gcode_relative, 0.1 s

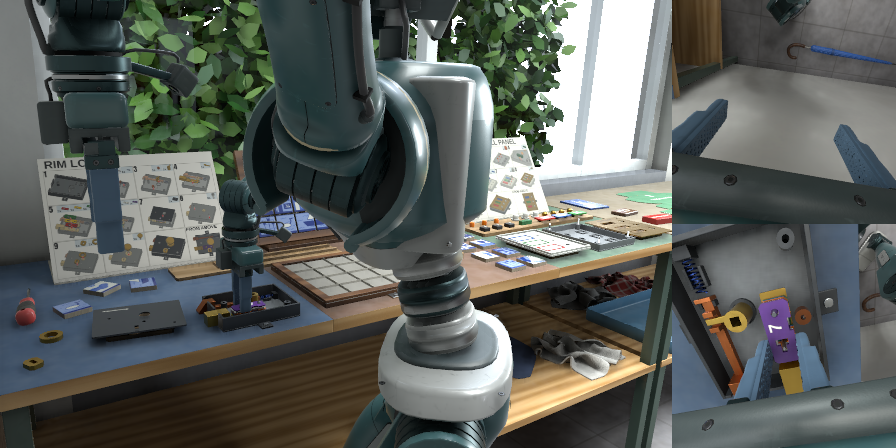R 334 -187 34, 1 0 -100, -70 71 -1, 25. L 252 299 319, -1 -1 -100, -64 76 0, 110. Base. Camera -84 737 452, 24 -94 -25, -97 -25 2

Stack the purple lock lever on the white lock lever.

T1 G91 G1 X-0.7 Y-0.7 Z-0.4 A0.0 B0.0 C0.0 S35.3
